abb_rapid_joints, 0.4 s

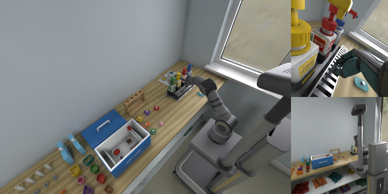R joints 4 42 -28 93 -28 23 99, 530 -294 72, 29 0 -96, -1 -100 0, 4, tips 13 30 104, 21 46 105, 5 46 106. Torso joints 581. Base. Camera 31 675 1059, 52 -44 -74, -70 -72 -6
MoveAbsJ [3.5,41.9,-28.2,92.6,-27.6,23.4,98.6], vmax, fine, tool0;
g_MoveTo 3.5;
Set_thumb [12.8,29.6,104.3];
Set_index [20.5,45.7,105.3];
Set_middle [5.1,45.7,105.6];
Set_torso [581.2];
Set_base [0.0,0.0,0.0];

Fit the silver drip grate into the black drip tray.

MoveAbsJ [1.5,44.0,-29.5,90.7,-28.3,24.7,100.2], vmax, fine, tool0;
g_MoveTo 0.0;
Set_thumb [13.8,40.6,101.2];
Set_index [19.1,40.2,103.3];
Set_middle [4.6,40.9,103.4];
Set_base [0.0,-0.1,0.0];
